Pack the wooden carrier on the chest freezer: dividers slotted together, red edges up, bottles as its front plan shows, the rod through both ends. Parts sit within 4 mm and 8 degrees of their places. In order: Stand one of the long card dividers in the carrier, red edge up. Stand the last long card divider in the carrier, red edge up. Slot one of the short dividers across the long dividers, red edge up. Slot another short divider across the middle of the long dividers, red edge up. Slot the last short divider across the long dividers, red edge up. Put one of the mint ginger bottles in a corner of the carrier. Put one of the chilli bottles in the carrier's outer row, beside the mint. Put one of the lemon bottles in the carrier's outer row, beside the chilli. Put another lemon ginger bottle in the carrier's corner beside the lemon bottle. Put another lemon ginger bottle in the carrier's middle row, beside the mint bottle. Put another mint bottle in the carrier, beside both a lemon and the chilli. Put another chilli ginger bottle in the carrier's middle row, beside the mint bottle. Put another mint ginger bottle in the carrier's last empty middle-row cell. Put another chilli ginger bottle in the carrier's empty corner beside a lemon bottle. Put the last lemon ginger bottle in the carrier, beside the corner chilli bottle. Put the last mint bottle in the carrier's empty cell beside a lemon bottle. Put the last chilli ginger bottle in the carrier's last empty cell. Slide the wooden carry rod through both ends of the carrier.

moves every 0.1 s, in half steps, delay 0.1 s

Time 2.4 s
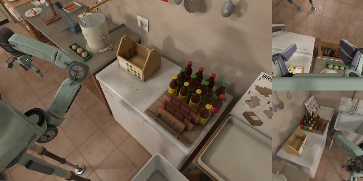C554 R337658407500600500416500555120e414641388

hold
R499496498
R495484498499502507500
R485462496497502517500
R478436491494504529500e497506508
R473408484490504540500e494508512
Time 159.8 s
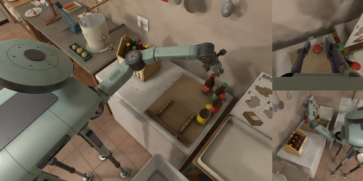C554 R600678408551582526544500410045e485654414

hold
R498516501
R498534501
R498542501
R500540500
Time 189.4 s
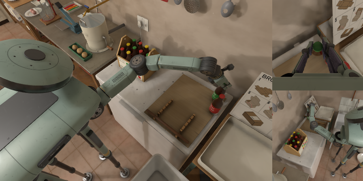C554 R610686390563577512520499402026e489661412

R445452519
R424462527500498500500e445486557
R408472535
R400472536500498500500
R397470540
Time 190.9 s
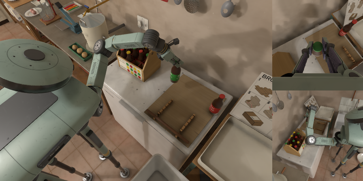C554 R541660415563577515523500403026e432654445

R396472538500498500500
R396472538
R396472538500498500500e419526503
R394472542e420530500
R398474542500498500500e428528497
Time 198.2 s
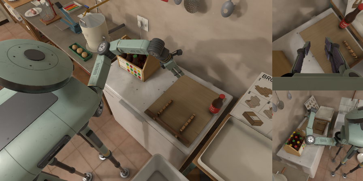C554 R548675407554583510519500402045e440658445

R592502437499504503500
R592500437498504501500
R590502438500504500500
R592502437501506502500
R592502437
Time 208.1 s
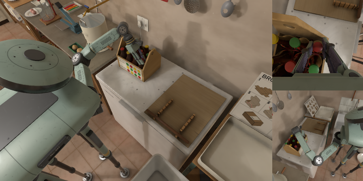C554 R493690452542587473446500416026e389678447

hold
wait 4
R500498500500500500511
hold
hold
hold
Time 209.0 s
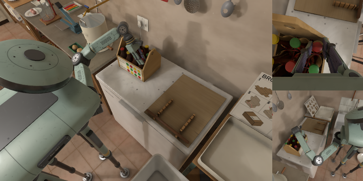C554 R493690452542587473446500416033e389678447

R496488502
R491466504
R490450502
R492448497501500502500
R498460481502502504500
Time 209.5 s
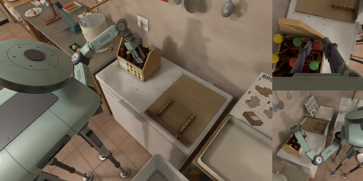C554 R491684453542587473446500416037e390675447

R501478460503502505500
R509498434505504506500
R516514413507506510500
R525524399508506512500
R532528399508506512500
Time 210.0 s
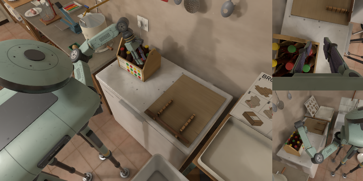C554 R493680440537590475443501418037e391668446

R536528399508506512500
R535528397508506512500
R534528400508506512500
R536528399507506510500
R536530399507506510500
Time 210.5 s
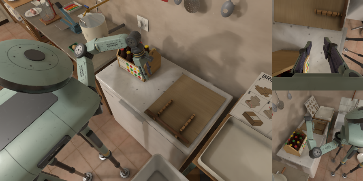C554 R501687413525595481439501421037e403659447

R534530400508506512500e595480499
R534528398508506512500e609488497
R536528399507506510500e621502494
R536528399509506509500e622498482
R535528401509506509500e629508472
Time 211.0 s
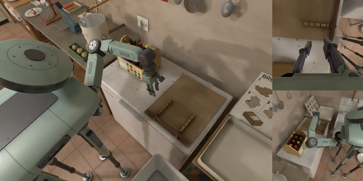C554 R510695386514598488435500424037e430653445

R534528400510506511500e627500460
R534530400510506511500e625506452
R534528400509506509500e623512442
R533528402509506509500e611508434
R530526417508506507500
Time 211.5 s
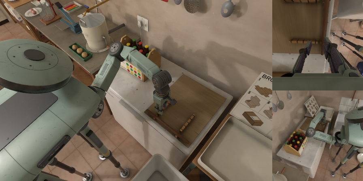C554 R519702360504600496431500428037e463654434

R521526441504504505500
R510520469501502502500
R504512489
hold
R500500500
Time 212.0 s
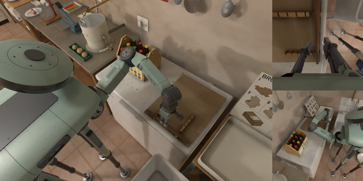C554 R524708347499600500429500430037e477655423

hold
R502510499
R502532499
R502550499
R500556500
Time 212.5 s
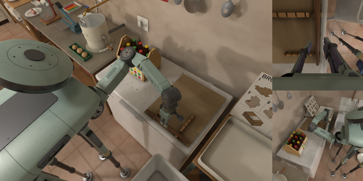C554 R524711347500600500429500430037e477656423

R500554500
R500544500500498500500
R500526500
R500512500
R500502500
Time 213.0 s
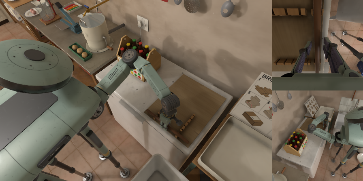C554 R524723347499600500429500429037e478661424

hold
R500498500500500500462
hold
hold
hold
hold
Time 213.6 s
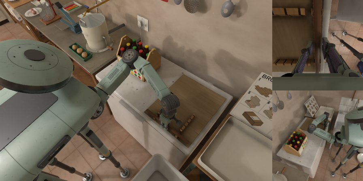C554 R524723347500600500429500429025e478661424

hold
hold
hold
hold
hold
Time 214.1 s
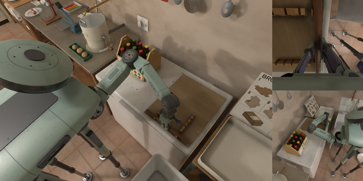C554 R524723347500600500429500429016e478661424

hold
hold
R500478500
R498456501
R496438506
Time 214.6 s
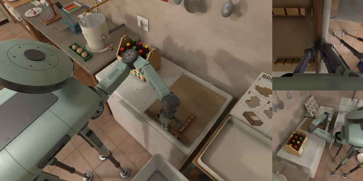C554 R524722347500600500429500429016e478660424

R494434516
R491444537500500500500
R484456559499500498500
R477464582
R473464597497498499500
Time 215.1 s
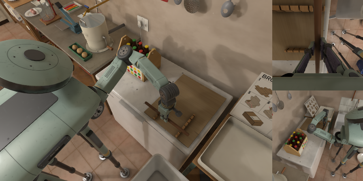C554 R522707354501600500429500429016e471655428

R472464600497498499500
R472460600
R471460598499500498500
R471462602
R471464602499498498500
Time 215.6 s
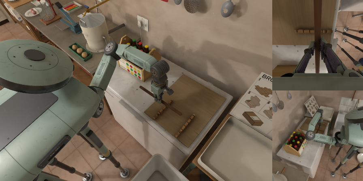C554 R515697380503600497430500429016e449656441

R473464601499498498500e424502521
R471462602499498498500e417488513
R473462601499500498500e426490508
R471462602499500498500e434496505
R472464600497498499500e434480496
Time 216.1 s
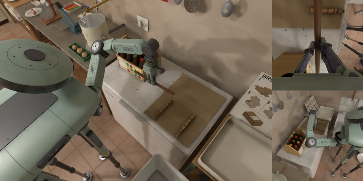C554 R507687407505600495431500428016e428657447

R471462602499498498500e439478493
R472462600499500498500e454492497
R473464601499500498500e466498498
R475466602499498498500e466478489
R477466601499498498500e474474488
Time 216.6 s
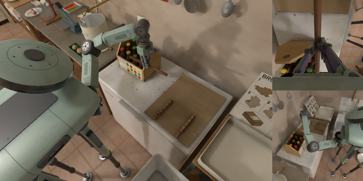C554 R500677434507600493431499428016e414654446

R478466603
R481476600501500497500
R484484596500500496500
R487492584
R490502569499500498500
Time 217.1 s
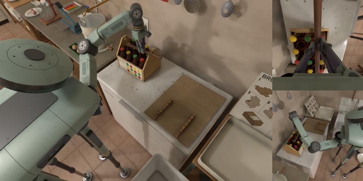C554 R494670460509599491432500427016e411651445

R494510558
R496514548
R498510528
hold
hold
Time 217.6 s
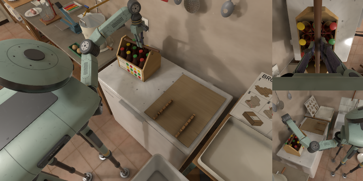C554 R492672474510599490431500427016e414653446

R500500500
hold
hold
R495502504501498502500
R492504511502498504500
R488504512
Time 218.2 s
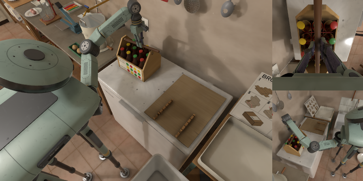C554 R492672475509599491432500427016e413653446

R486502513
R484502514
R483504515e486490493
R480504518e481482489
R474504524e481488492
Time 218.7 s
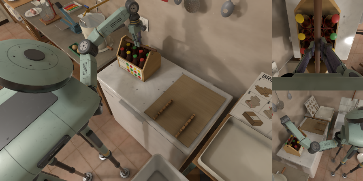C554 R488673478509599492432500427016e411653446

R469504528
R467506529
R469506528
R474506524503500501500
R484506514504500505500
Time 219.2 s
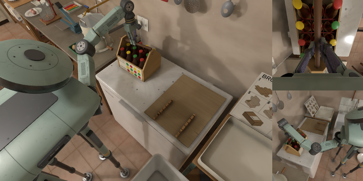C554 R480675486509599492432500427016e407652445

R495508504508500507500
R502510499509500509500
R501512497510498511500
R502512499509500509500
R502508499508500507500
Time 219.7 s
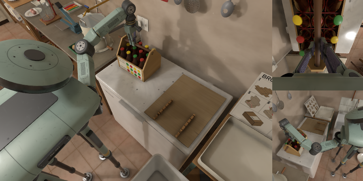C554 R479677486501600499432500426016e407651444

R502504499504500505500
hold
hold
hold
R505500496
R510500489
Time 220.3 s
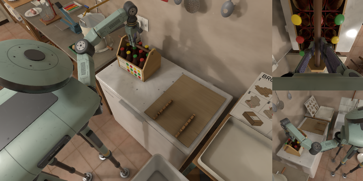C554 R479678486499600502432500426016e407650444

R516500486
R514498487
R517500485
R520502482
R520502482
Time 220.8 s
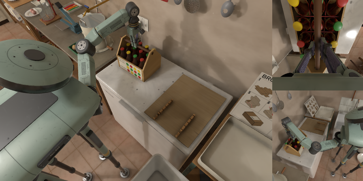C554 R483678483499600501432500426016e408650444

R517502485
R511504490
hold
hold
R500502500501500502516
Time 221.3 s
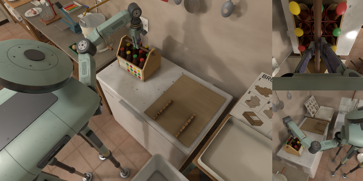C554 R486678480499600501432501426016e410650444

hold
hold
hold
hold
hold
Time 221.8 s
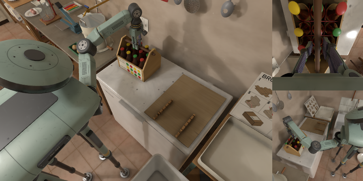C554 R486678480499600502432500427032e410650444

R500496500
R500474500
R499450498499500498500
R498438496
R494438492
R483452482
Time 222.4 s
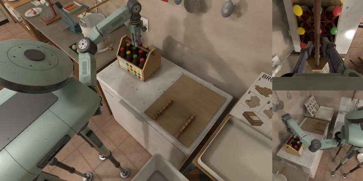C554 R486670480499600501432500427032e412646443

R472470469
R453484452
R441494437
R435500429
R432500426
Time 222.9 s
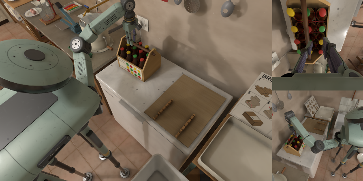C554 R477662470500600502432501427032e402642439

R433500428
R436500431
R445502440
R458502453
R476500474
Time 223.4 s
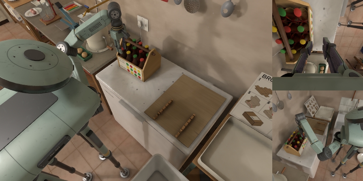C554 R460662452500600502432502427032e383644433

R491500491
hold
hold
hold
hold
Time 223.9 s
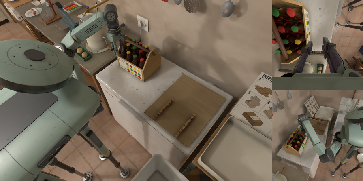C554 R457662449499600501432501426032e380644432

hold
hold
hold
hold
hold
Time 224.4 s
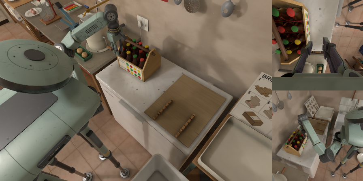C554 R457663449499600501432500426032e380644432

hold
hold
hold
hold
hold
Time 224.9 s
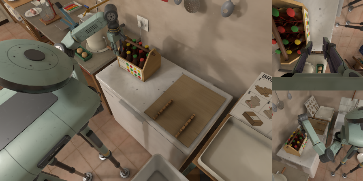C554 R457663449499600501432500426032e380644432

done
